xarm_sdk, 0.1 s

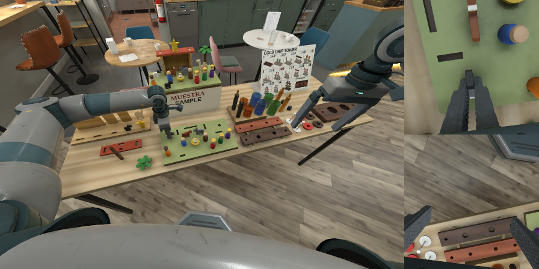R 479 -352 280, 0 0 -100, 0 100 0, 128. L 549 236 42, 0 1 -100, -93 -36 0, 10. Base. Camera 129 7 638, 60 7 -80, 11 -99 0
right.set_servo_cartesian([479.5, -352.3, 280.0, 180.0, -0.1, 180.0])
right.set_gripper_position(850)
left.set_servo_cartesian([548.5, 235.7, 42.2, 180.0, 0.4, -68.9])
left.set_gripper_position(63)
base.move(0.0, 0.0, 0.0)

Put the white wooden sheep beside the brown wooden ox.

right.set_servo_cartesian([479.5, -352.3, 280.0, 180.0, 0.0, 180.0])
left.set_servo_cartesian([548.2, 236.1, 39.0, 180.0, 0.3, -68.9])
left.set_gripper_position(0)
